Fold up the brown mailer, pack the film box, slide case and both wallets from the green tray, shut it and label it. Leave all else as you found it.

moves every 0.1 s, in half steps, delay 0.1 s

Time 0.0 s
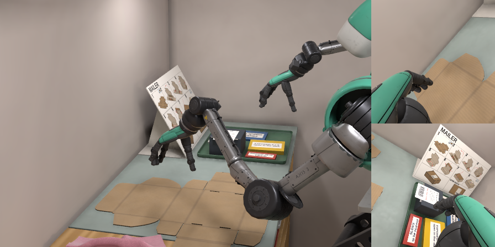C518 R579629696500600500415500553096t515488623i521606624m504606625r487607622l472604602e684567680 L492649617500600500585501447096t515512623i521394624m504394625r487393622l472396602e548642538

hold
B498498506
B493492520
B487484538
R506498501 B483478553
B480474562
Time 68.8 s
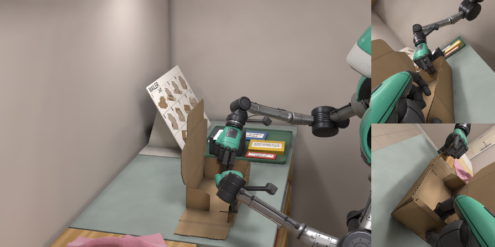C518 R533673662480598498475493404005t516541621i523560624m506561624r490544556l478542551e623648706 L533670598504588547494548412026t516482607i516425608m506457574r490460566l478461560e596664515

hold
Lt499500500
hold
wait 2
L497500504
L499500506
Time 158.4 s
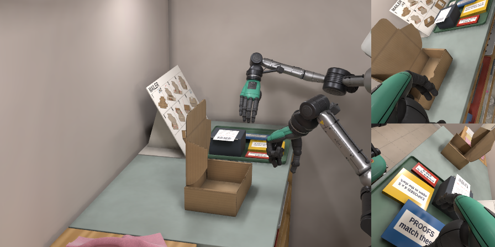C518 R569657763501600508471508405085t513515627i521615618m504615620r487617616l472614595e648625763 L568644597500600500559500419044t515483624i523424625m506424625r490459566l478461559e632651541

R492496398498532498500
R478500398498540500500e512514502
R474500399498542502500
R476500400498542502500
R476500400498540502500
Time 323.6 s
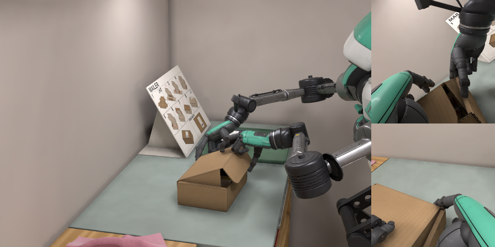C518 R524665668499575434403515518096t516489622i524610622m506609625r490540566l478539560e619628743 L539657650447583518578556473094t514510623i523400626m507402626r490460566l478461559e572630549

Ri500487504m500494501
Ri500486504
Rm501494501
Ri500486504m501494501 Lt502495501r500500502
Ri500484505m500493502
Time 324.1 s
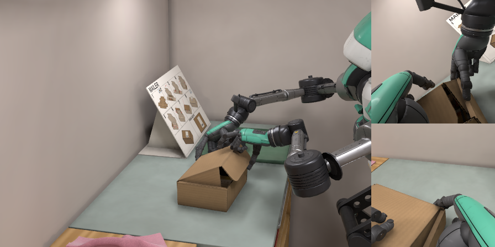C518 R524665668499575434403515518096t516489622i524609623m506608625r490540566l478539560e619628743 L539657650447583518578556473096t514510623i523401626m507397625r490460566l478461559e572630549

Ri499483505
Ri499484504m500493501
Ri499484504 L487502506501500496500
Ri499484504 L478500509499500492500
Ri500483505 L472496512497500490500t502495501r499501502
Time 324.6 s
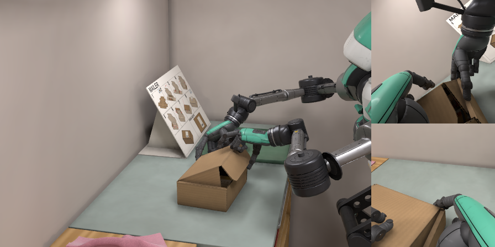C518 R524665669499575434403514518096t515489622i523607623m506607625r490540566l478539560e619628743 L539656650447583518579556473096t514510623i523401626m507397625r490460566l478461559e572630549

R505510493500496500500 L470496512498502488500
Ri500482504m501493501 L470500512498502486500t503495501e493484507
R508510489i500481505m501492501 L468506514498500484500
L467510516496500483500
Rt500502500 L467516516496500483500r500499503
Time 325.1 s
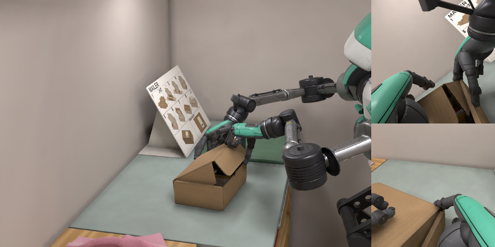C518 R523665670498575434403513519096t511491622i523611622m506607625r490540566l478539560e619628743 L535653651454587515583548471096t514512623i523401626m507397625r490461564l478461559e571626551

Ri500478506 L467518516497502481500
Rt503497501i501478506 L465520517497502477500t503493501
Rt503496501m500501500 L472506512499500482500
Rt503497500i499493501m500505499 Lr500500499
Ri499494501m500506499 L492502501
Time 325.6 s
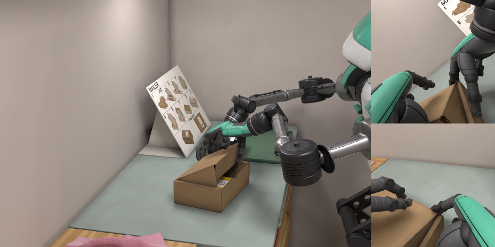C518 R524666669498575434403513518094t514489623i524595627m507602626r490540566l478539560e620628744 L529656654466593512588536469093t515507623i523401626m507397625r490460567l478461559e569625554

Rt501499500i500495501 Lt503498501
Ri500497501 L492504501500500500500
Ri500498500
Ri500501500 Lt502497501
Ri500502499
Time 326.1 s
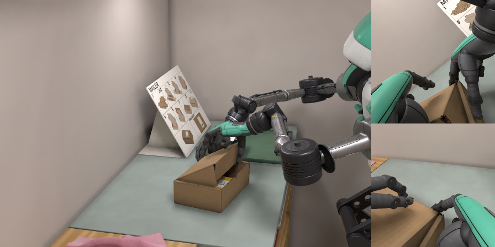C518 R524666669498575434403513518096t515488623i524598627m507606625r490540566l478539560e620628744 L529655654467594512588535469095t516509623i523401626m507397625r490460566l478461559e569624554

Ri500503499
Ri500503499
Ri500503499 Lt500493503i501497499m500503500
Ri501503499 L500502500t499494502i501502499m500508500
Ri501502499 L504500499502502502500t499495501i500506499m500512500
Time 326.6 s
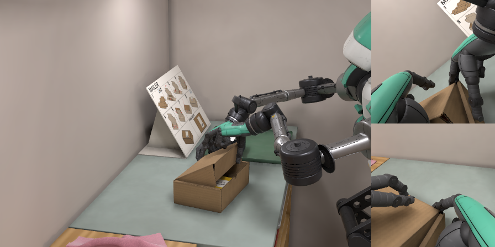C518 R524666668499575434402514517096t515488623i524604625m507606625r490540566l478539560e620628744 L529656654467594512588535469093t515509624i524402627m507400625r490460566l478461559e569624554

Ri501501499 L506500499t500498501i500507499m500512500
L508498499501504504500i500509499m500512500
Ri500503499 L508496497i500510500m500512500
L510496497501504504500t500497501i500511500m500512500
Ri499503499 L510496497501502504500t500498501i500511500m500505500
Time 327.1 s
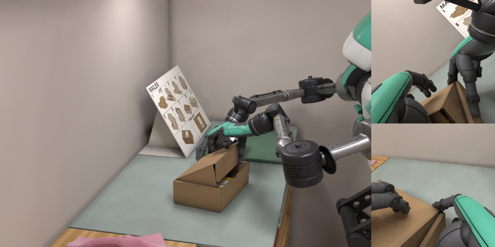C518 R524666668499575434402514517096t515488623i524605625m507606625r490540566l478539560e620628744 L531655654465593513587537467079t515510624i524415626m507418625r490460566l478461559e570625553

L508496497501502504500t501500500i500505500m500504500
L508496497501504504500t501496501i500501500m500501500
Ri500499500 L510496499t501491502i500501499m500504499r500499498l501500499
L510496499502504502500t501489503i500503499m500504499l501500498e501494492
L510496499502502502500t500490503i500503500m500504500r500500497
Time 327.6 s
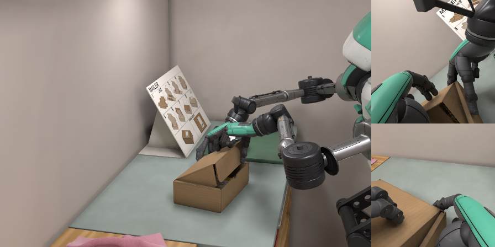C518 R524667668500575434402514517096t515488623i523606624m507606625r490540566l478539560e620628743 L533654653463592515585540465069t514508624i523423625m507425625r490459566l479461559e570625551

L508496497501502504500
L510498497501502504500
L510496497501504504500t501495501i500501500m500502499
L510496497502504502500m500503499
L510496499502504502500
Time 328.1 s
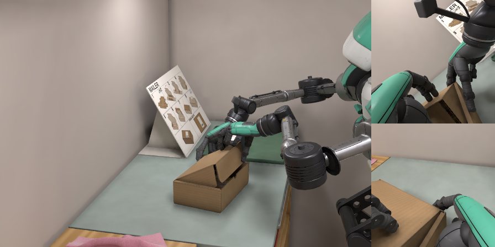C518 R524667668500575434402514517096t515488623i524606624m507606625r490540566l478539560e620628743 L536653653460590518582543463062t514503626i524426625m507427625r490460563l479461557e571625549

L510496499504504503500
L510496497501504504500
L510498497501502504500i500501500
L510504497503500507500
L511512495505500507500
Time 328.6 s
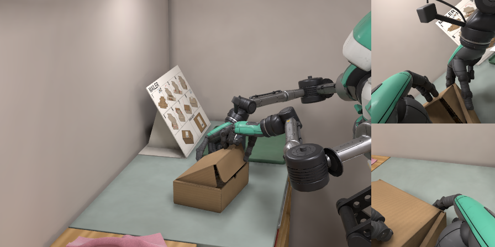C518 R524667668500575434402514517096t515488623i524606624m507606625r490540566l478539560e620628743 L538652652458589520580546461060t514502626i523427625m507428625r490460563l479461557e572625547

L509516495503500508500t501496500
L511516495503500508500
L511516495503500507500t500497500i500501500m499503500
L509516495503500505500t500497500
L505512497i500502500m500504499
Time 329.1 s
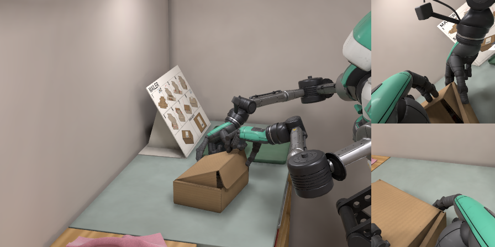C518 R524667668500575434402514517096t515488623i524606624m507606625r490540566l478539560e620628743 L540656651453585523576553463058t515501625i523428625m506428625r490460563l479461557e573628545

Lt500497500
Lt500496500m500504499
Lt499496500
Lt499505499i498499500m500498500
Lt498509498m500496500
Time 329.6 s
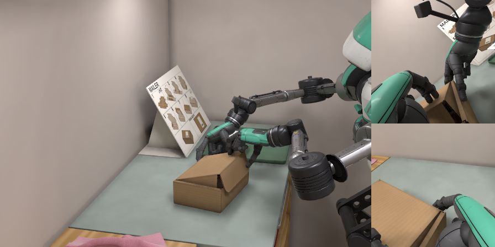C518 R524667668500575434402514517096t515488623i524606624m507606625r490540566l478539560e620628743 L541657651452585524576553463055t515499625i523429625m506430625r490460563l479461557e574629544

Lt498512497
Lt497509498i499499500m500499500
Lt498503499m500501500
Lt498493502
Lt500484503m500501500
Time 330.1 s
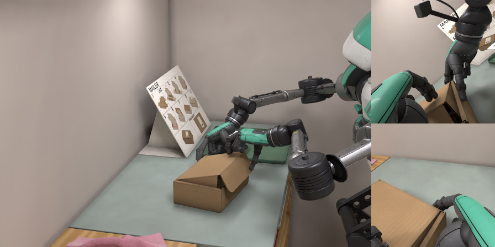C518 R524667668500575434402514517096t515488623i524606624m507606625r490540566l478539560e620628743 L541657651452585524576553463070t512512622i521428625m506427625r490460563l479461557e574629544

Lt501478503
Lt502477502
Ri500498501 Lm500501500
Lt500494500
Lt498508499m501503499
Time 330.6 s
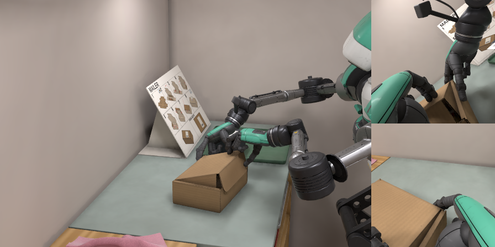C518 R524667668500575434402514517096t515488623i524607624m507606625r490540566l478539560e620628743 L541657651452585524576553463048t513490626i521427625m506427625r490460563l479461557e574629544

Ri500497501 Lt497520497m501504499
Lt497524495
Lt498519495m500499500
R502494500i500498501 Lt499512496
R502488500 Lt502498501
